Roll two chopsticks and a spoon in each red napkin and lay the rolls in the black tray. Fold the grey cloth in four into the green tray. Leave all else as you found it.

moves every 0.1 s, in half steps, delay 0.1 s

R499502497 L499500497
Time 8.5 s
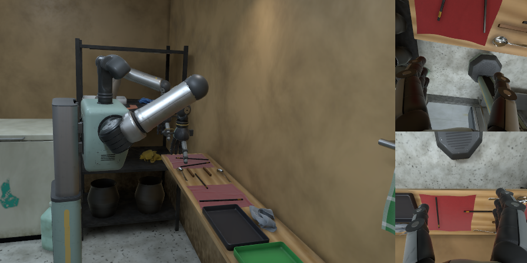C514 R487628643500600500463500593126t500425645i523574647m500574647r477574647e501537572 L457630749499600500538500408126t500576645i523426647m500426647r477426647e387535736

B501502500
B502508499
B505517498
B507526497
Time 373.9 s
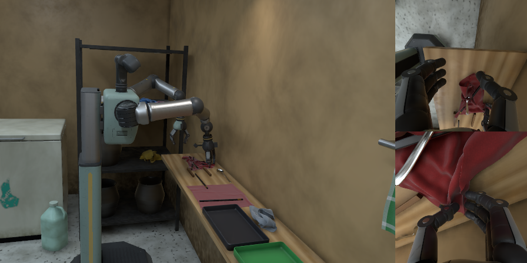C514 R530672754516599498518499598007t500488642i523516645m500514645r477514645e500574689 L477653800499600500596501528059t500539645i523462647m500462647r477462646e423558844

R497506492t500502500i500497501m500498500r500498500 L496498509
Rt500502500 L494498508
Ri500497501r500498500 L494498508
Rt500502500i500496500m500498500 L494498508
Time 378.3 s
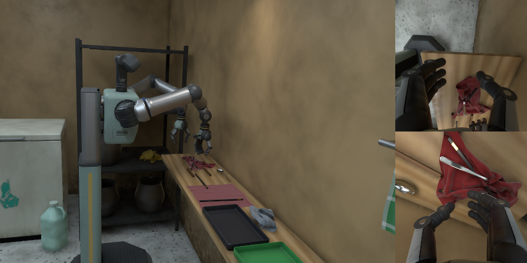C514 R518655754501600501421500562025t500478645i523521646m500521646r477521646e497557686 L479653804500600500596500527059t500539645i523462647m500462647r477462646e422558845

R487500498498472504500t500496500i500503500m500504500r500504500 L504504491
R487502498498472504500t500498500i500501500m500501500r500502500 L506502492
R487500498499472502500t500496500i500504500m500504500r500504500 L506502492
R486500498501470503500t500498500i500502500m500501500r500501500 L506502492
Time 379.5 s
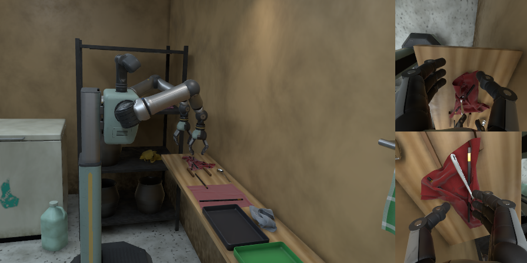C514 R509655755496600498400496497043t500469645i523529647m500530647r477529646e493551689 L483654800500600500596500527059t500539645i523462647m500462647r477462646e427558842

R486502498501474503500t500495500i500504500m500504500r500504500 L505502494
R486502498501474503500t500499500i500501500m500501500r500501500 L505502494
R486502496502476501500t500496500i500505500m500504500r500505500 L503502495
R488502497502478501500t500499500i500502500m500501500r500502500 L503502495
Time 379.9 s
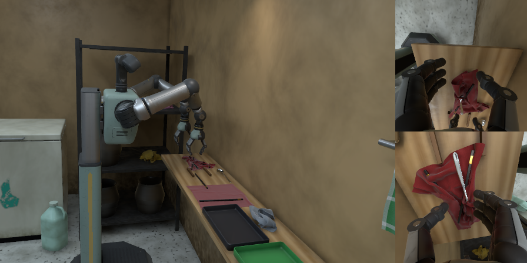C514 R505656754494600498404494474049t500466645i523532647m500533647r477533646e492549689 L485654799500600500596500527059t500539645i523462647m500462647r477462646e429558841

R490502498501480503500t500496500i500505500m500504500r500505500 L503502495
R490502498501484503500t500495500i500504500m500504500r500504500 L503502495
R495502497502490501500m500504500
hold
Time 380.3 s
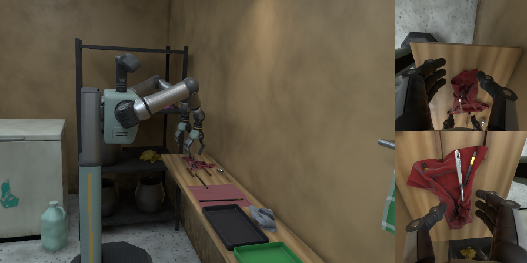C514 R504656754493600498407493463056t500462645i523537646m500536647r477537646e492549689 L485655798500600500596500528059t500539645i523462647m500462647r477462646e430558840

R496500498500500500500
R496500498
hold
hold
hold
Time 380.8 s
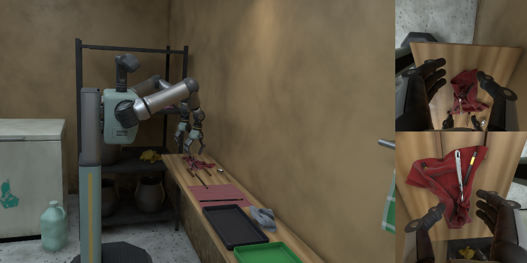C514 R504656754493600498407493463060t500460645i523537646m500538647r477538646e492549689 L485655798500600500596500527059t500539645i523462647m500462647r477462646e430558840

R500502496
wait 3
Rt500498501i500503501m500502501r500503501
Rt500490503i500518502m500510502r500513501
Rt500481503i500536498m500522502r500539497
